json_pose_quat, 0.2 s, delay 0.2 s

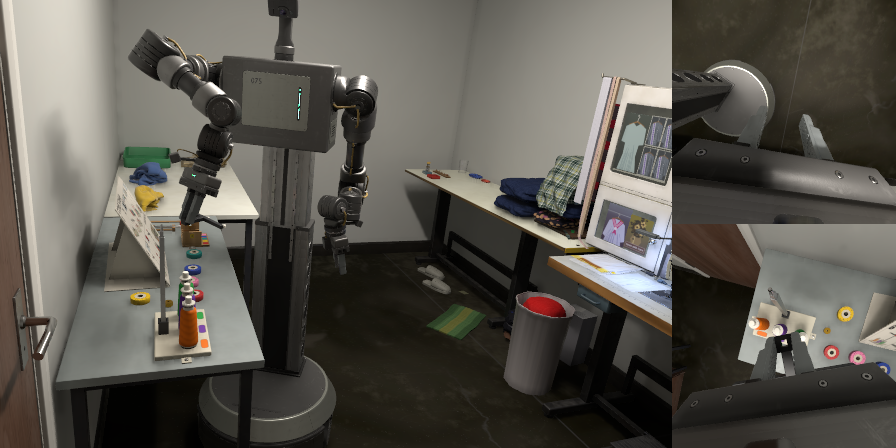R 546 -108 321, 32 -22 -92, -57 -82 0, 21. L 197 262 95, -9 19 -98, 91 41 0, 46. Base. Camera 1741 418 750, -94 -11 -31, -15 99 9
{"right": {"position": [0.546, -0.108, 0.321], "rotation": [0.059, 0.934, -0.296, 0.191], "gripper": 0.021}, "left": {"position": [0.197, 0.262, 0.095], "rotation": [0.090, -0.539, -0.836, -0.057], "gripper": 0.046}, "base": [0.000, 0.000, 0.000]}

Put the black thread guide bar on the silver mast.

{"right": {"position": [0.573, -0.112, 0.348], "rotation": [0.094, 0.874, -0.438, 0.188], "gripper": 0.012}, "left": {"position": [0.198, 0.262, 0.095]}, "base": [0.000, 0.000, 0.001]}
